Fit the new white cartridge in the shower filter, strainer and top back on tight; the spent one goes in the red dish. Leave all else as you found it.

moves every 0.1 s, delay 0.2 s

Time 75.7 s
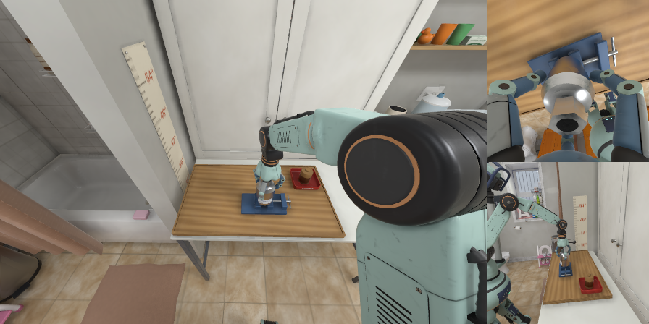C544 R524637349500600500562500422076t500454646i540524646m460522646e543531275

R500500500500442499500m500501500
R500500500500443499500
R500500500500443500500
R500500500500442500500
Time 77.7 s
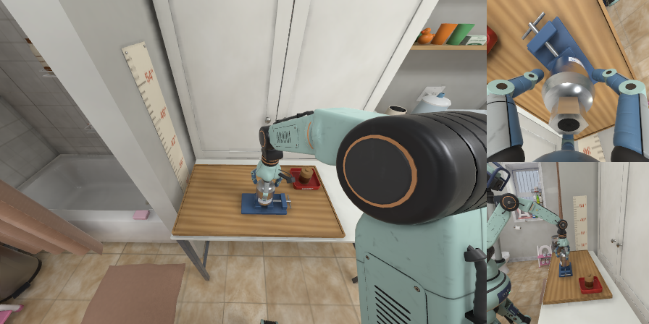C544 R524637349500600499410500457083t500450646i543525646m457525646e543531276

hold
R500500500
Rt500506500i495497500m505497500
Rt500503500i497498500m503498500
Rt500512499i485491498m515491498
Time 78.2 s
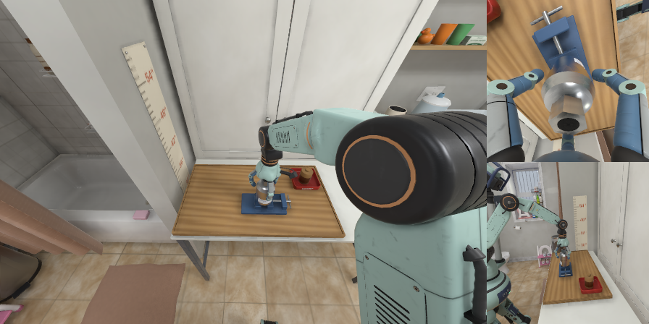C544 R524637349501600499420500440083t500450646i543525646m457525646e543532276

Rt500505500i496497500m504497500
R500500500500505500500t500500501i501500500m500500501
R500500500500525500500t500510498i486492497m513493497
R500500500500546500500t500521494i472485491m527484491
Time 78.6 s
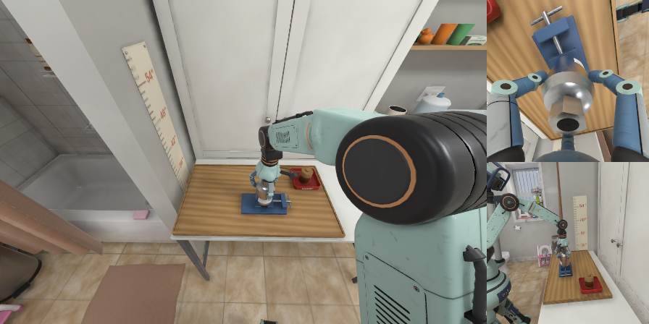C544 R524637349501600499420500440072t500456646i539522646m462522646e543532276

R500500500500556500500t500529491i463480485m535479485
R500500500500558501500
R500500500500559501500
R500500500500558500500
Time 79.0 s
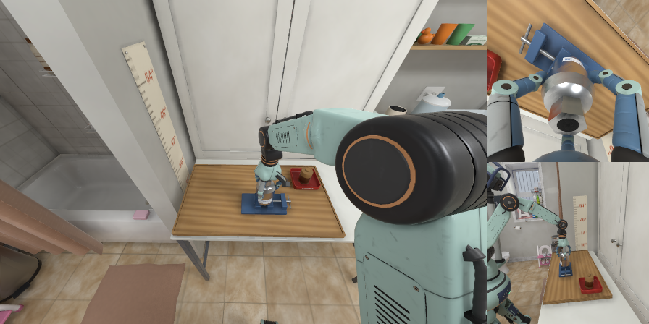C544 R524638349500600499400501505069t500457646i538522646m464521646e543532276

R500500500500557500500
R500500500500557501500
R500500500500558501500
R500499500500559500500
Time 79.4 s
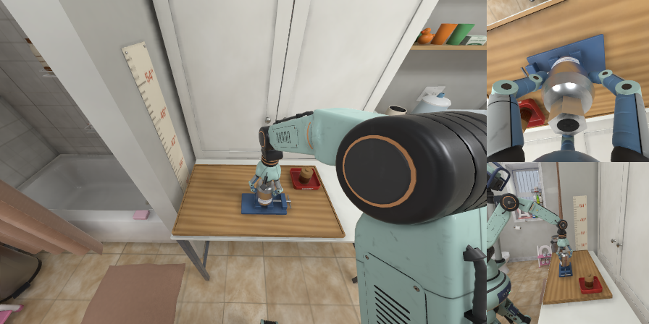C544 R524638349500600499440501580069t500457646i537522646m463521646e543532276

R500499501500558500500
R500500501500558501500
R500500500501557501500
R500499500500557500500
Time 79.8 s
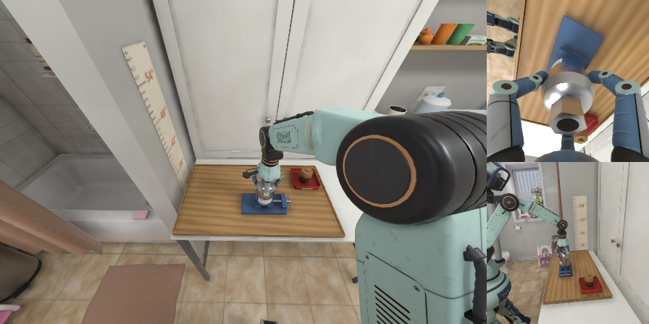C544 R524638349500600499525501597069t500457646i537522646m463521646e543532276

R500499501500558500500
R500500501500558500500
R500499500501558501500i466480486m535482485
R500499501501558501500
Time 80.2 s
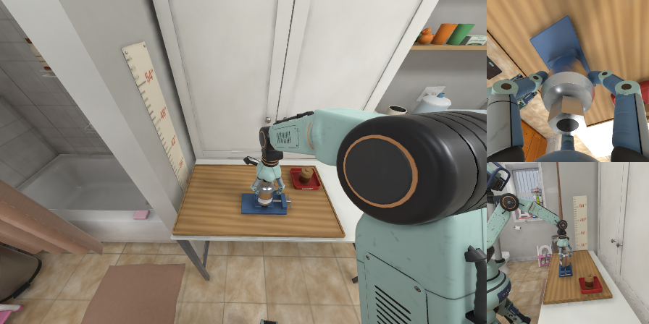C544 R524638349500600500585500553069t500457646i537522646m463520646e543531276

R500499501500559500500
R500499501500558500500
R500499501500558500500
R500499501500554501500
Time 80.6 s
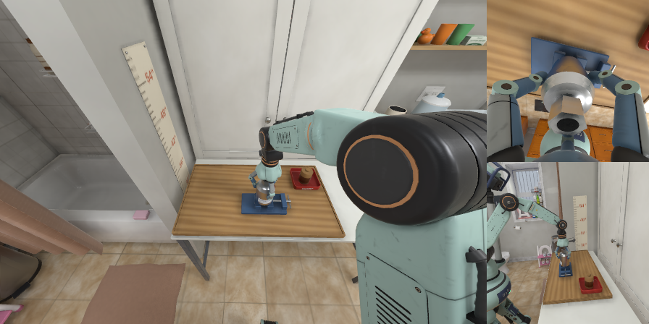C544 R524638349500600500591500459069t500458646i537522646m463521646e543531276

R500499501501533500500
R500499501501512500500
hold
hold
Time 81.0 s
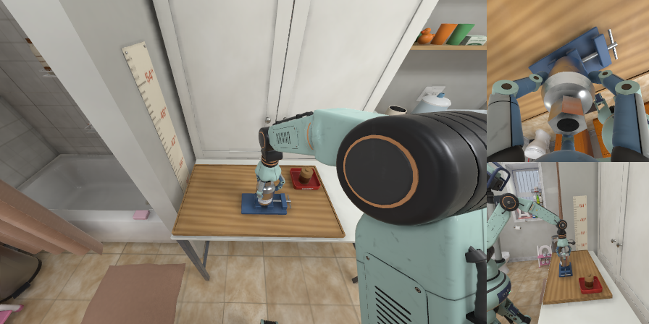C544 R524638349500600500549500413069t500458646i537522646m464521646e543531276

R501499500500499500500t500514497i481489495m519490495
Rt500499500i500500501m501500500
Rt500498500i502501500m498501500
R500500500500495500500t500496500i503502500m497502500
R500500500500474500500t500495500i505502500m496503500
R500500500500453500500t500495500m496503500
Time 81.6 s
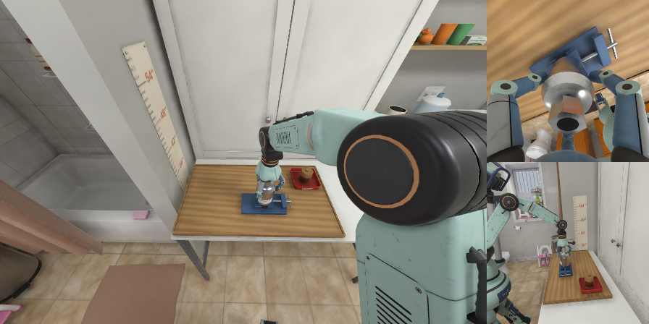C544 R524638349500600500550500413074t500455646i539523647m461522646e543531275

R500500500500445500500t500497500i502501500m497502500
R500500500500443500500m499500500
R500500500501442500500
R501500500501442500500
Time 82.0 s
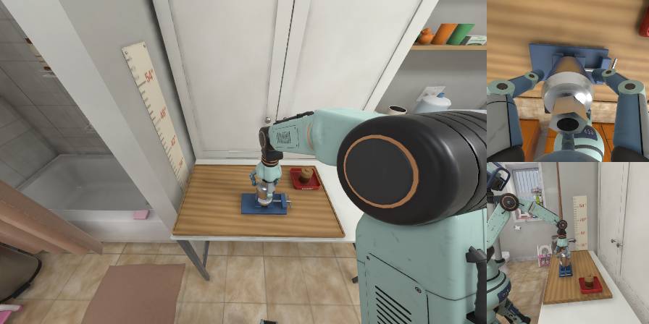C544 R524638349500600500593500464083t500451646i543525647m457525646e543531275

R501500500500443499500
R500500500500442499500
R499500500500442500500
R500500500500442500500
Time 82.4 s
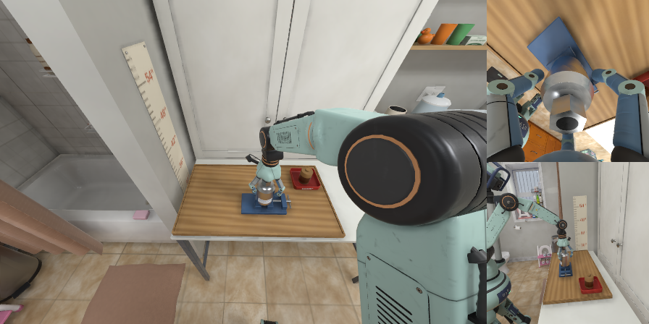C544 R524638349500600500587500549083t500451646i543525647m457525646e543531275

R501500500500443500500
R500500500500442499500
R500500500500443499500
R500500500500442500500
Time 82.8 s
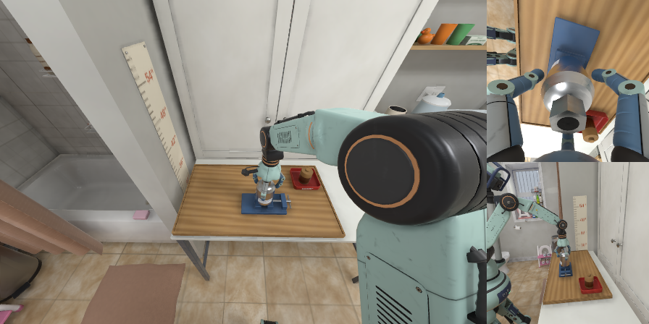C544 R524638349499600500528500596083t500451646i543525647m457525646e543531275

R500500501500442500500
R500500501500443499500
R500500500500442499500
R499500500500443500500
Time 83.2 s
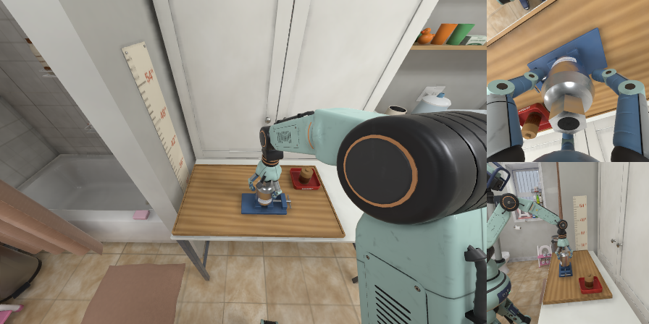C544 R524638349500600499436500577083t500451646i543525647m457525646e543532276

R500500500500443500500
R500500500500446500500
R500500500500468500500
R500500500501489500500
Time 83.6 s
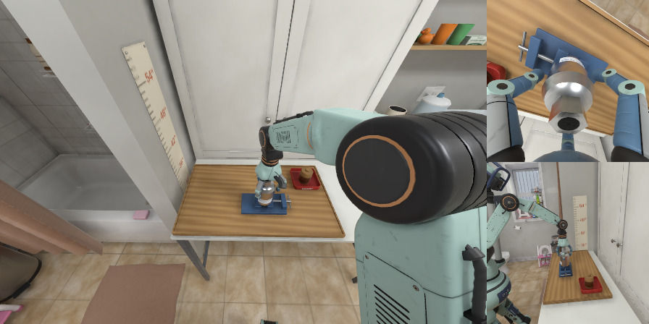C544 R524638349500600499400500500083t500451646i543525647m457525646e543532276

hold
R500500500500500500500
hold
Rt500506500i495497500m505497500
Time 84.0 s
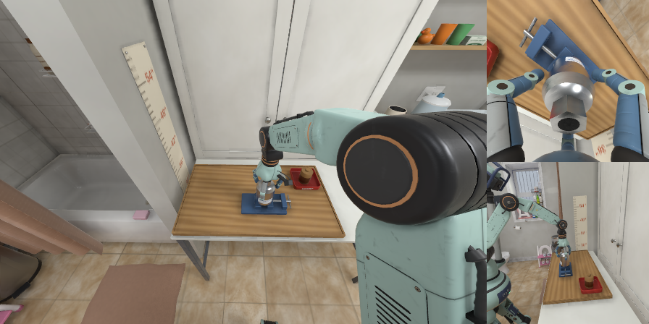C544 R524638349500600500402500481083t500451646i543525647m457525646e543531276

Rt500503500i497498500m503498500
Rt500512499i485491498m515491498
Rt500505500i500499500m504498500
R500500500500505500500t500501500i501500500m499500500
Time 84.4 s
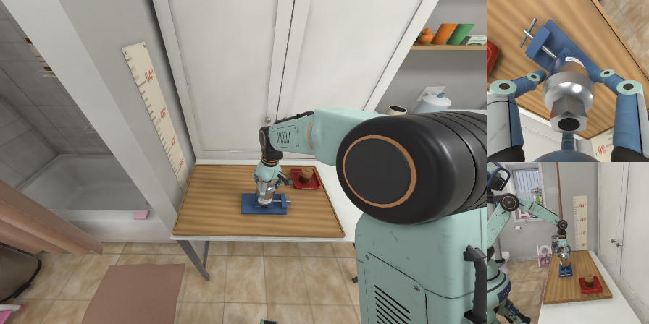C544 R524638349500600500402500481076t500454646i540524647m460523646e543532276

R500500500500523500500t500510498i486492497m514493497
R500500500500542500500t500521495i471484491m527484491
R500500500500551500500t500529491i462479484m535479485
R500500500500553500500
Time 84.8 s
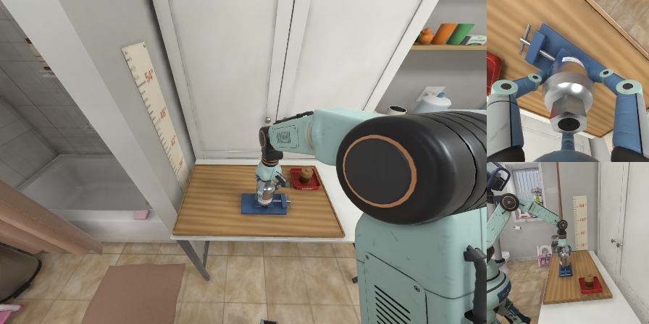C544 R524638349500600500400500497072t500457646i540522647m462522646e543532276

R500500500500553501500i463481485m534481485
R500500500500553501500
R500500500500553501500
R499500501500553501500
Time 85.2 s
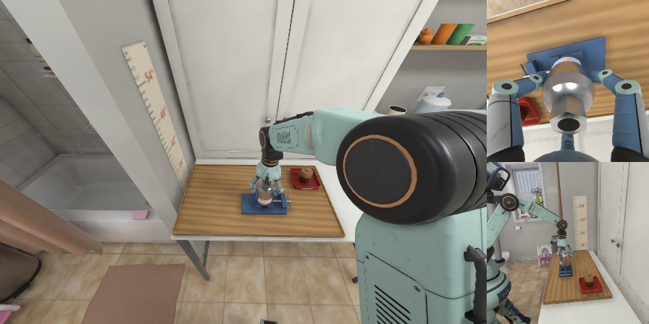C544 R524638349500600500434500575069t500458646i538521646m463520646e543532276

R499500501500553501500
R500500501500554501500
R500500501500554501500
R500500501500553500500
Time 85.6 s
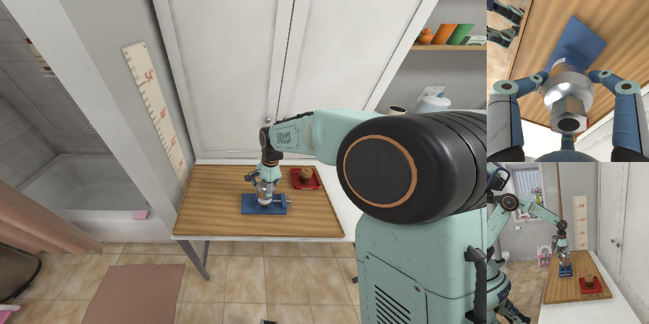C544 R524638349500600500509500600069t500458646i538521646m463520646e543532276

R500500501500552500500
R500500501500552501500
R500500501501552501500i464482485m536482485
R500500501501551501500
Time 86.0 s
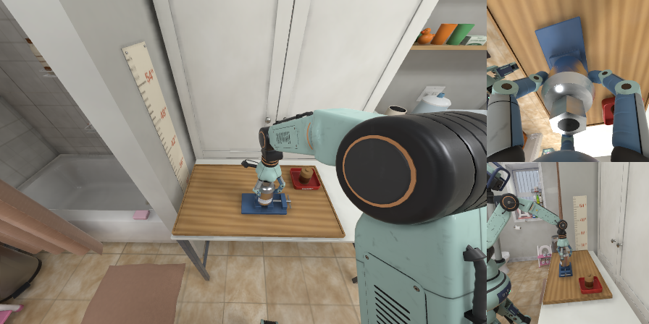C544 R524638349500600499578500563069t500458646i538522646m463520646e543532276

R500500501500539500500
R501500501500526500500
R501499501501519500500
R501499501501518500500
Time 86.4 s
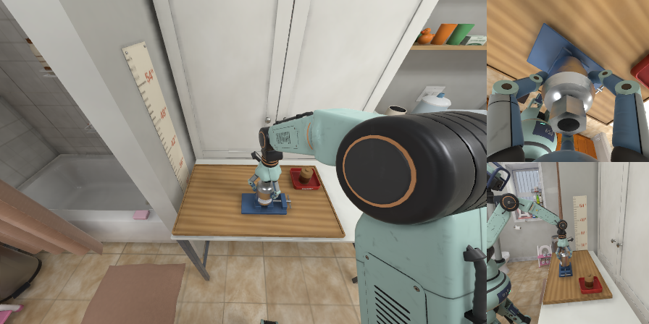C544 R524638349500600500600500502069t500458646i538522646m463520646e543532276

R501500501501518500500
R501500501501518501500
R501499501500518501500m536483485
R501499501500518500500
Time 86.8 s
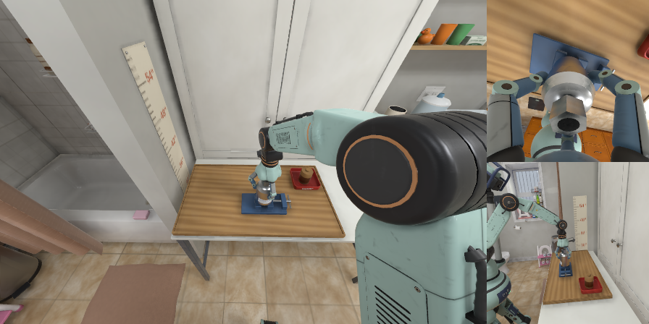C544 R524638349500600500597500474069t500458646i538522646m463521646e543531276

R501499501501519500500
R501499501501519500500
R501499501500519500500
R501499501500518500500
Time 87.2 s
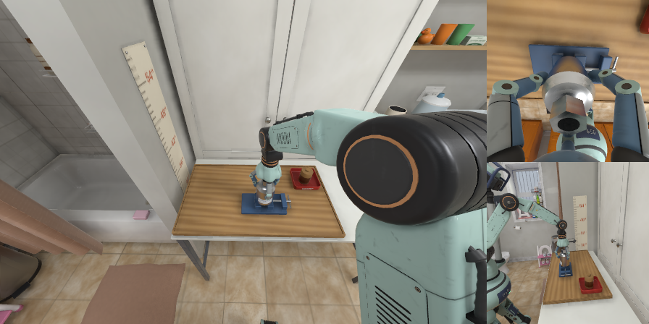C544 R524638349500600500586500449069t500458646i539521646m464522646e543531276

R501499501501514500500i462485485m534480485
R502499501501510500500i460488485m532477486
R501500500500497500500t500526492i458490485m530474486
Ri457491485m529472486
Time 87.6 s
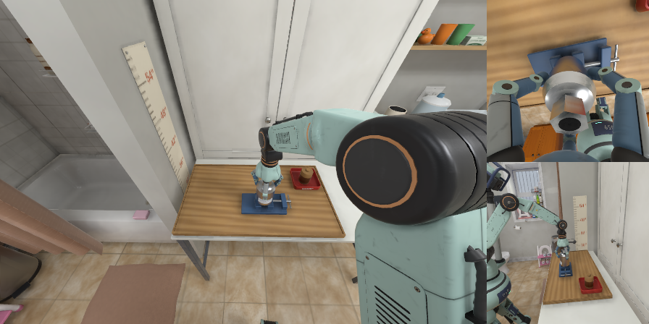C544 R524638349500600500573500432069t500459646i542517646m467526646e543531276

hold
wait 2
R500499500500501500500t500515496i476493494m519485494
R500498500t500501500i498499500m502498500
R500498499500501500500t500498500i502501500m499501500
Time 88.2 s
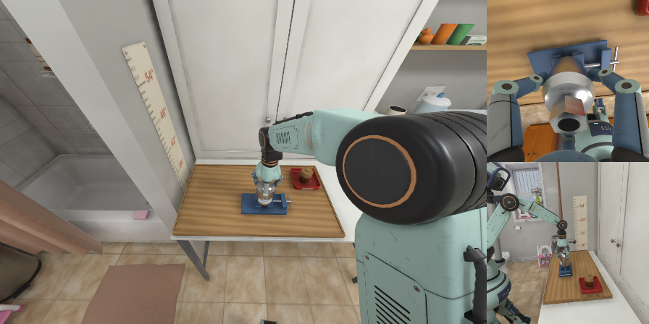C544 R524638349500600500577500436069t500458646i540519646m465524646e543532276

R500497499t500496500i503502500m497502500
R500495500t500491500i506506500m492504500
R500491500t500477500i517513500m480509500
R500484500t500478500i519514500m477510500
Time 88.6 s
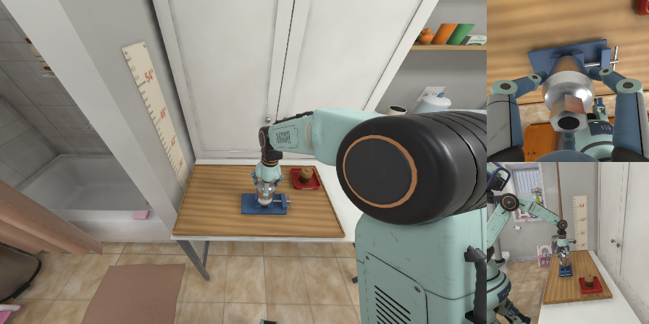C544 R524637348500600499577500436075t500455646i543520647m463525646e543531275

R500477500t500483500i514510500m483507500
R500472500
R500467499
R501463495i500500499
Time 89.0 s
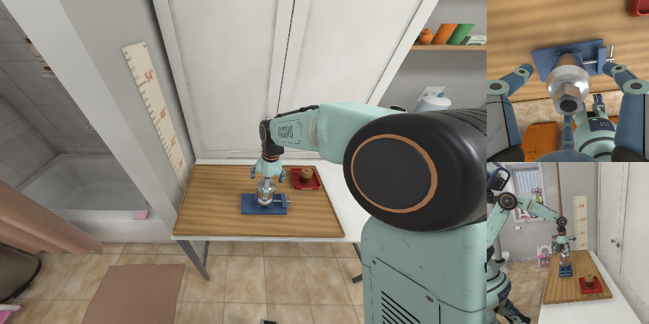C544 R524631349500600500577500436120t500432646i560534647m441535647e544529273

R502460489
R504463482
R505467477
R505477480i500501500
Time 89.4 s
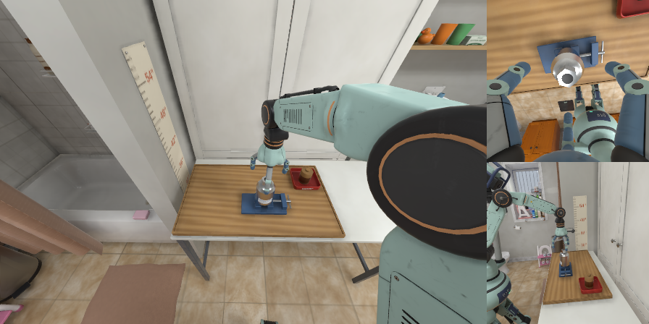C544 R524615346500600500577500436125t500429647i561535647m439536647e545525266

R504486486
R502494493
R500499498
hold
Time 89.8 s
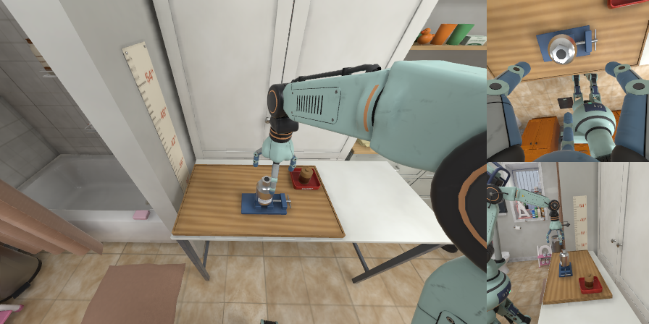C544 R526604338500600500577500436125t500429647i561535646m439536647e548519257

hold
hold
hold
hold
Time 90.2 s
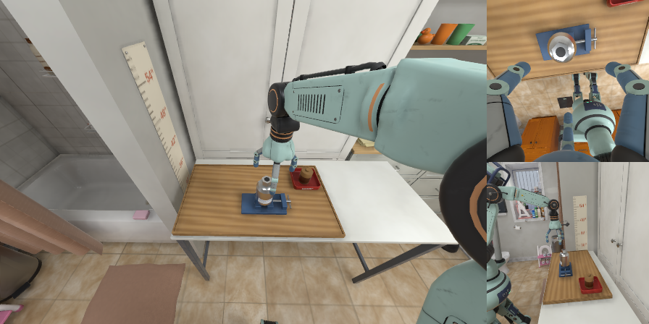C544 R526604338500600500577500436125t500429646i561536646m439536647e548519256

hold
hold
hold
hold
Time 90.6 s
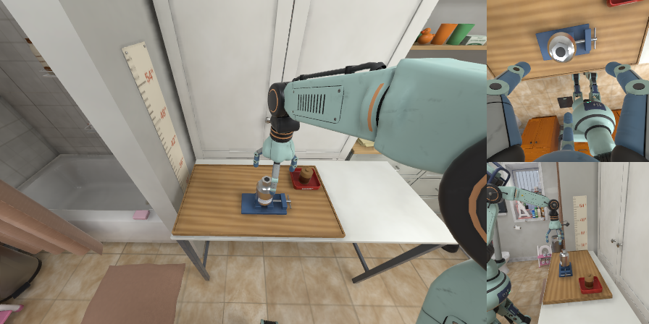C544 R526604338500600500577500436125t500429646i561536646m439536647e548519256

hold
hold
hold
hold
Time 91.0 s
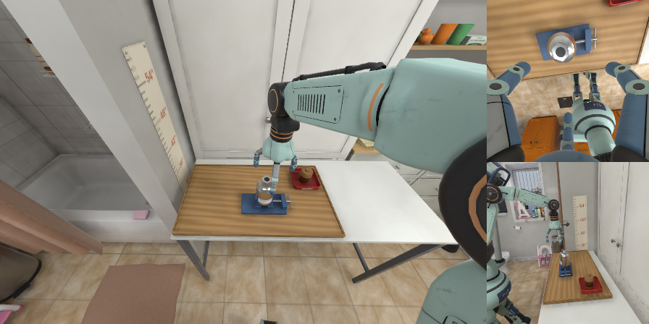C544 R526604338500600500577500436125t500429646i561536646m439536647e548519256

done
